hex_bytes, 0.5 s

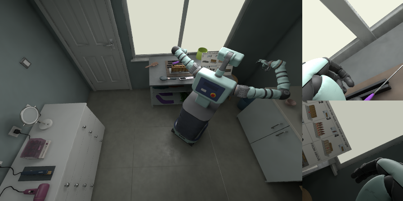R 1110 931 1057, 16 92 36, -30 -30 90, 72, tips 13 -3 105, 17 81 105, 4 82 105. L 362 1174 1527, 0 100 0, 40 0 -92, 13, tips 14 -21 90, 15 -55 92, 5 -37 62. Base. Camera 1996, -3 82 57, 100 4 0

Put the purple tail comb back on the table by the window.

8008008008008008001A18008008008008008008008008007FD7FC870800800800E368027E880A7F880C7FF800800800800800800
